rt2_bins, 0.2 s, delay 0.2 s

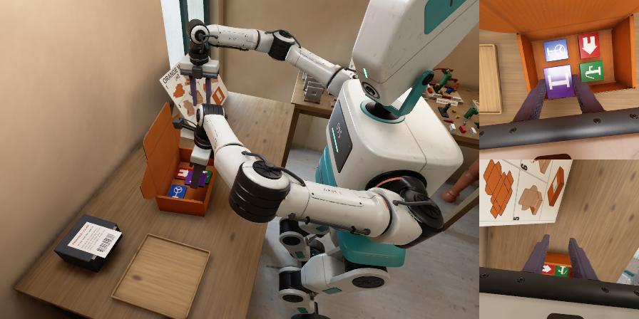R 582 -276 1001, 0 0 -100, -100 1 0, 40. L 535 20 908, 21 0 -98, -1 -100 0, 54. Base. Camera 365 549 1547, 5 -71 -71, -99 -12 6

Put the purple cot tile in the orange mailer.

0 128 128 128 128 128 128 175 130 128 95 128 128 128 163 128 128 128
